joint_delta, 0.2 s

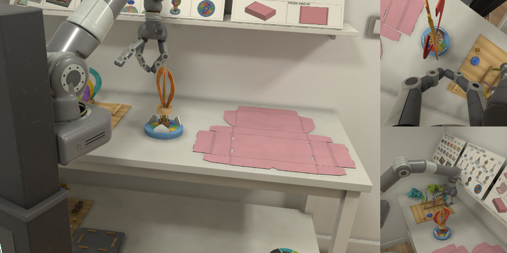R joints 8 44 35 78 -54 95 -138, 632 125 231, -19 -10 -98, -75 66 7, 0, tips 0 -10 174, 30 125 156, 0 11 175, -30 126 156. Torso joints 780. Base. Camera -609 -752 666, 80 45 -41, 51 -86 5

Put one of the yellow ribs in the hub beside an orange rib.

R487497494514545477648504t500494501i500500500m500501502r500499501 B500500500
